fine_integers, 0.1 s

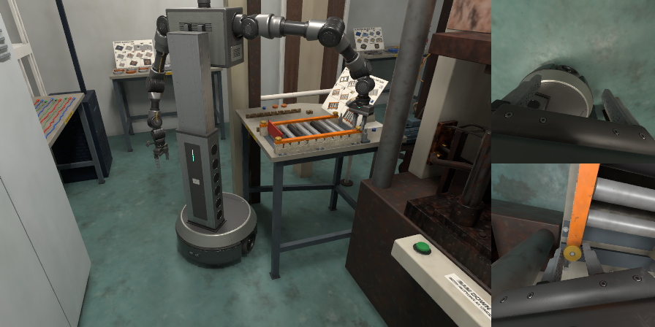R 161 -807 947, 0 0 -100, 42 91 0, 35. L -22 384 562, 0 0 -100, 98 18 0, 110. Base. Camera -1402 -974 1549, 78 41 -48, 45 -89 -2
16112,-80667,94708,-6666,-30675,-16,3486,-2228,38420,56158,20070,24163,-51,11000,0,0,0

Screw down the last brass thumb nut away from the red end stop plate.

16161,-80725,94685,1875,-31328,-7,4386,-2222,38424,56162,20072,24164,-48,11000,4,0,1
